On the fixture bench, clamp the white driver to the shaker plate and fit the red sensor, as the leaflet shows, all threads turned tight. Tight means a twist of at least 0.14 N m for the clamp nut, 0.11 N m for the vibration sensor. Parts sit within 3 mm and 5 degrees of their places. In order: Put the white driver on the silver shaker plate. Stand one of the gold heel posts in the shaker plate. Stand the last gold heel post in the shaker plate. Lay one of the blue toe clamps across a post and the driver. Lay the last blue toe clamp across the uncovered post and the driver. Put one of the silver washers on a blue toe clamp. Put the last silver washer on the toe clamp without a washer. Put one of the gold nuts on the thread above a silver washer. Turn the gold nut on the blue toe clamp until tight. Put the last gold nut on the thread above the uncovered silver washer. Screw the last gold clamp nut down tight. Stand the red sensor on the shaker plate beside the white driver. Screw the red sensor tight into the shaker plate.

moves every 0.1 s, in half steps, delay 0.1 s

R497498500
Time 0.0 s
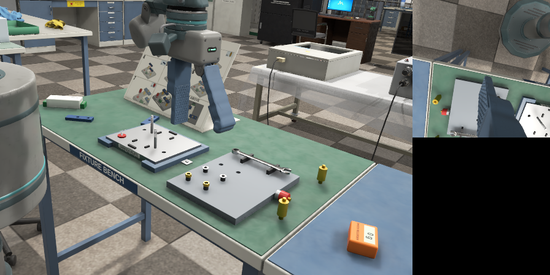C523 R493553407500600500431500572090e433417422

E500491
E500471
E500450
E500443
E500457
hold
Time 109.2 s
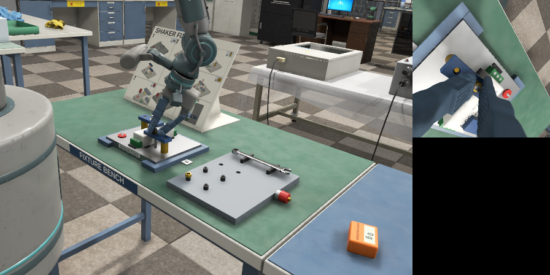C523 R471591487460591513413458526010e467448450

R496514502498540501500
R497514502498538501500
R497514502497536500500
R497514500497524500500
R497514500500512500500
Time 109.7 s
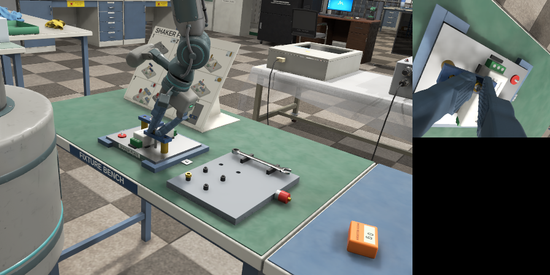C523 R472591488465591523424458549010e467446448

R496514499
hold
R496514499499504499500
R497514500497518500500
R497514500497534500500
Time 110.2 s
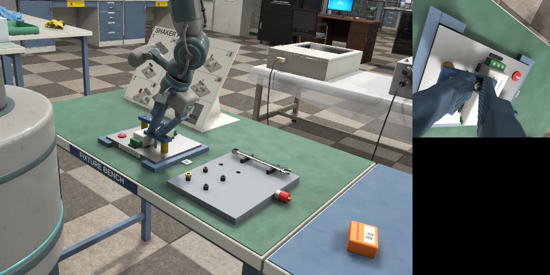C523 R472591488466591525427458554010e467445447

R499514501500542500500
R497514500500542500500
R497514501497528501500
hold
hold
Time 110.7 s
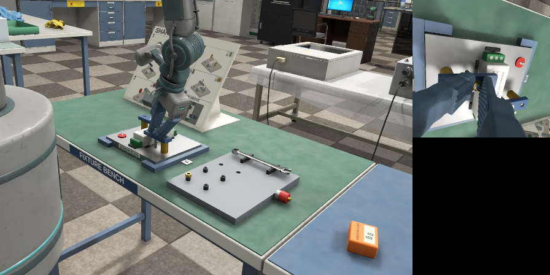C523 R472591489473591533443458570011e466443446

hold
R496500498500502500510
R497486496500502500505
R497484496
hold
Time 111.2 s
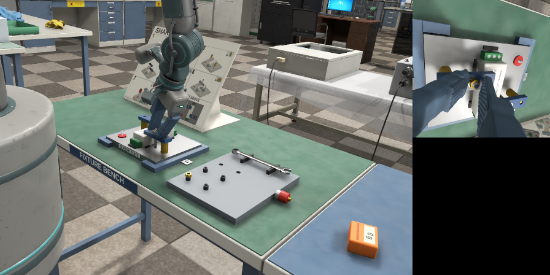C523 R472589489473591533443458570019e466442445

hold
hold
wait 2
R499494497
R500488496500500500504
R511476479499502497500
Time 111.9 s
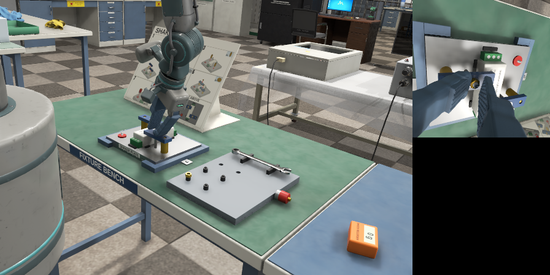C523 R472588488473591533443458571018e465441445

R524468458496500495500
R537478432493496492500
R547494414489490487500
R551506407485484485500
R552508408484482484500
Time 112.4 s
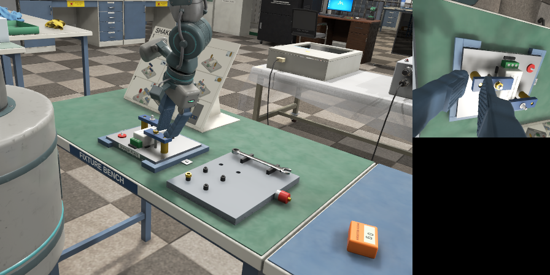C523 R484585469481595523434470569020e467435435

R551512407484482485500
R550516410485486487500
R541528423489492491500
R530538444491496495500
R515528468
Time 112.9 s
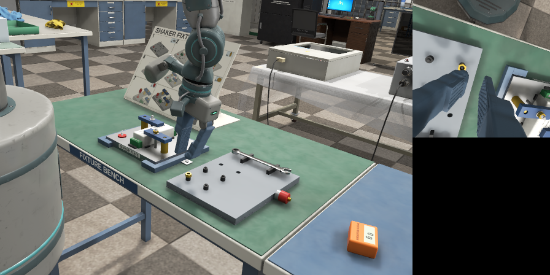C523 R495592450487598513427481565020e475438427

hold
hold
hold
R497500500
hold
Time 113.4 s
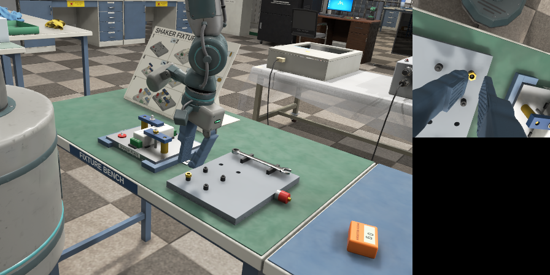C523 R495592449487598512427482566020e476439427

R499510499
R499530499
R499542499501498499500
R500542500
R499528499
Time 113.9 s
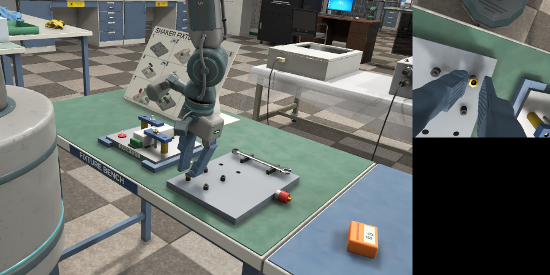C523 R496601449487598513426482565020e480445429

R499516499
R499506499
R499502499
hold
hold
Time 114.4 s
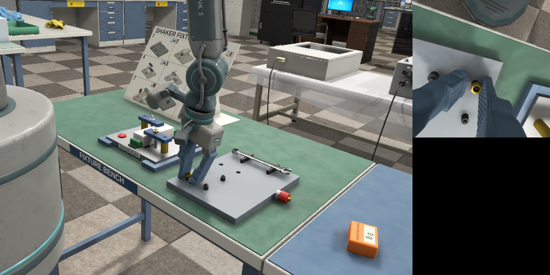C523 R496602449488598513426482565020e482447430

hold
R497498500500500500491
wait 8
R497498500
hold
hold
R497496500
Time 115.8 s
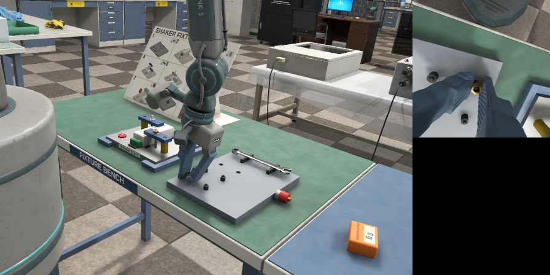C523 R496602449487598513426482565013e482447430

R497494500
R497490500
R497480500
R497450500500500497500
R496420504501500496500
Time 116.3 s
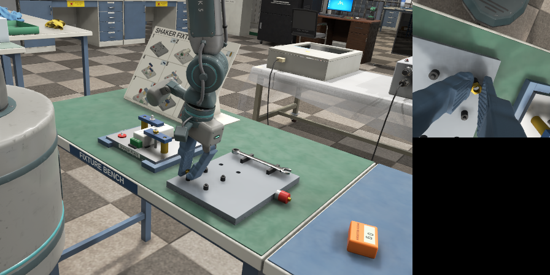C523 R496598449488598513426483565013e479443428

R488404524504494496500
R477412547507488496500
R464440577504482499500
R456470595501476501500
R452490605498474504500
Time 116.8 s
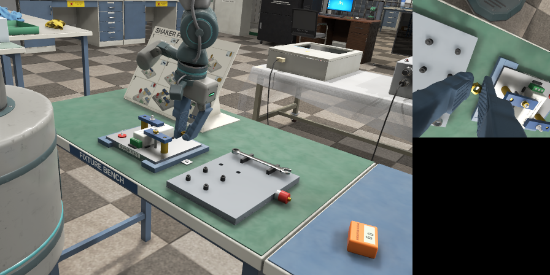C523 R488580466488598514417483553013e464430432

R450496606499474506500
R449498606501474504500
R450498604499476503500
R452498605499476503500
R452500605501476502500
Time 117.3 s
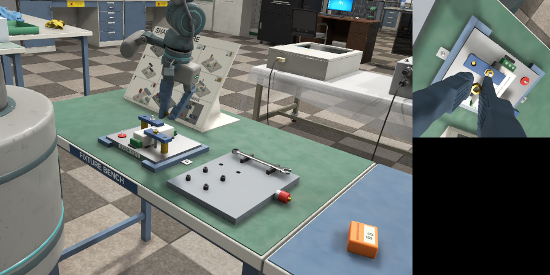C523 R477579491483598509409481536013e455435448

R452502605502478499500
R453508600502480499500
R463528580502484499500
R475546554501490502500
R488536527501496502500
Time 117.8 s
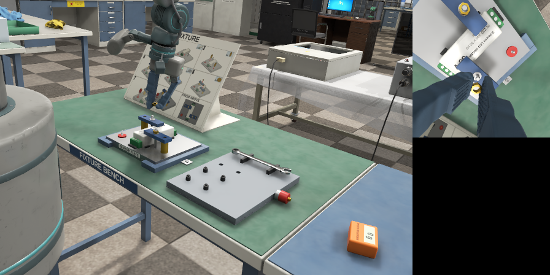C523 R466585514483598505404482521013e449445462

hold
hold
R501496496
R501500497500500500500
hold
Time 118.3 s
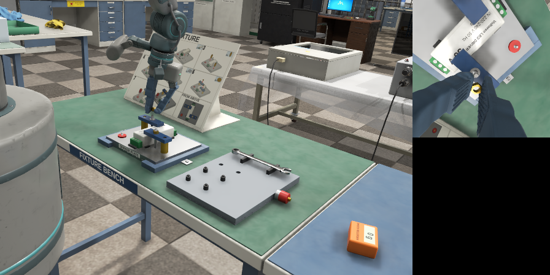C523 R466587515482598506404481520013e449447464

R498500492
R495504483499500498500
R496508480
R498508486
R500504494498500501500
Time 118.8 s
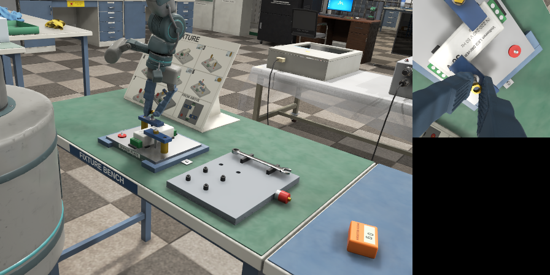C523 R465589513483598505404482520013e449447464

hold
R499498498
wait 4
R501496496
hold
hold
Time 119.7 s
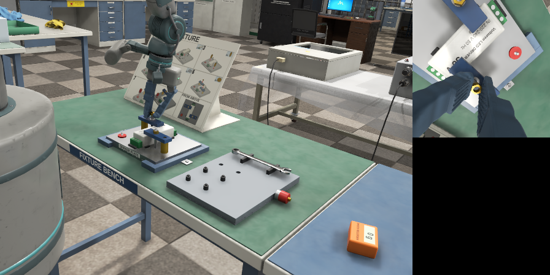C523 R465589513483598504404482521013e449447464

hold
R501498497
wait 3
R499500496
R501504496
R501506497
R499506498
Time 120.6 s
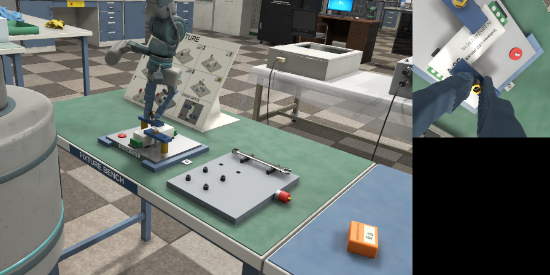C523 R466590512483598504404482521013e450448464

hold
hold
hold
R501498497500500500508
hold
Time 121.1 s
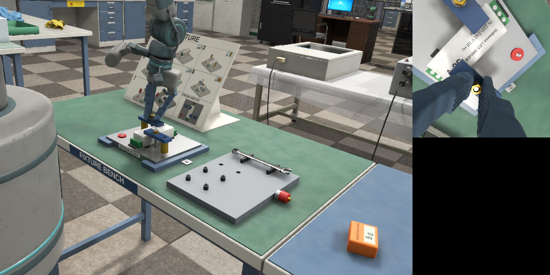C523 R466591512483598504404482521017e450448464

hold
hold
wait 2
R493492479
R489488464
R496488468
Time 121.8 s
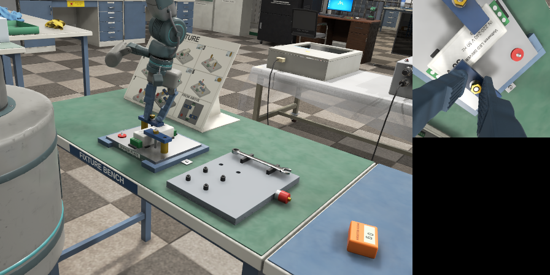C523 R465590509483598504404482521021e450446463

R507492489
R516498533
R516500566
R514500565501500497500
R498500521
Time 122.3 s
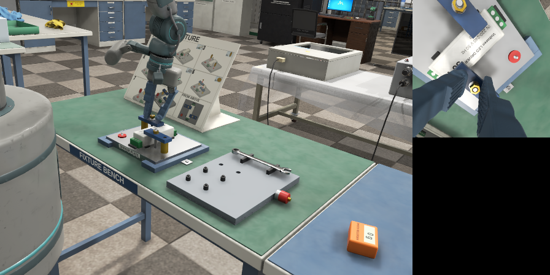C523 R467590517482598503404482521021e450450465

R485496465
R480494429
R492494440
R506498479
R517500535
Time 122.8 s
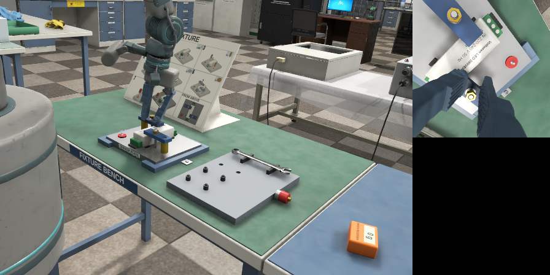C523 R465589507483598504404483520021e450445462

R519500567
R513500561
R498500521
R485496465
R483494430
